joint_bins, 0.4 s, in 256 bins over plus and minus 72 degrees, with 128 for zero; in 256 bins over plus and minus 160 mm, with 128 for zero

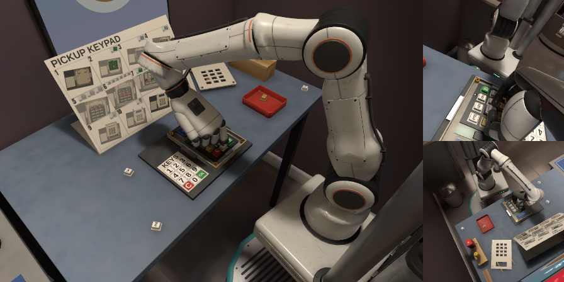R joints -27 17 98 -42 123 162, 436 150 900, 12 -20 -97, -99 -12 -10, 1, tips 24 51 154, 26 81 158, 9 64 89, -15 61 80, -31 59 72. Torso joints 380. Base. Camera -52 531 1542, 54 -43 -73, -61 -79 1

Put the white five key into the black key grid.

136 135 121 127 143 105 0 128 128 128 128 128 128 128 128 128 128 128 128 128 128 128 128 128 128 128
